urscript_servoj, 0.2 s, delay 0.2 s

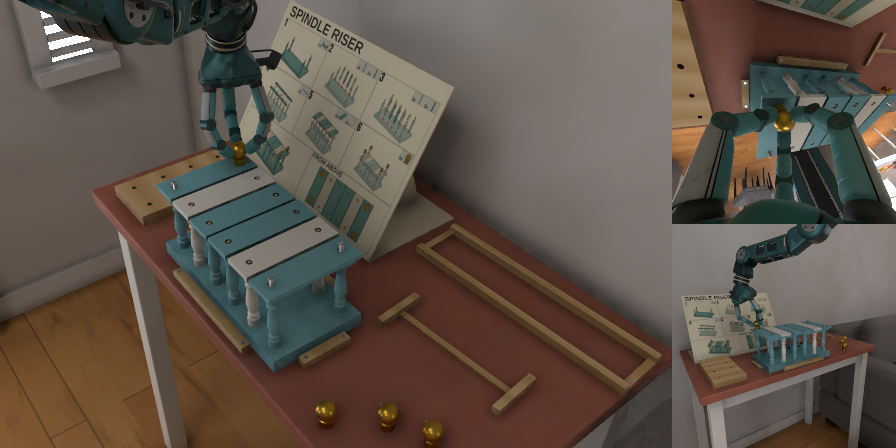R joints -3 45 36 12 -67 138, 582 13 164, -29 -24 -93, -69 -61 38, 21, tips 0 -17 150, 15 9 151, -18 11 152. Torso joints 823. Base. Camera -227 -509 763, 72 32 -62, 41 -91 1
servoj([-0.0497, 0.7868, 0.6248, 0.2163, -1.1776, 2.4128])
rq_move(219)
set_thumb([0.000, -0.017, 0.150])
set_index([0.015, 0.009, 0.151])
set_middle([-0.018, 0.011, 0.152])
set_torso([0.823])
set_base([0.000, 0.000, 0.0000])

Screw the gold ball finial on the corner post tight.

servoj([-0.0339, 0.8049, 0.5885, 0.0934, -1.0924, 2.8464])
rq_move(249)
set_thumb([0.000, 0.001, 0.141])
set_index([-0.010, -0.005, 0.134])
set_middle([0.012, -0.008, 0.131])
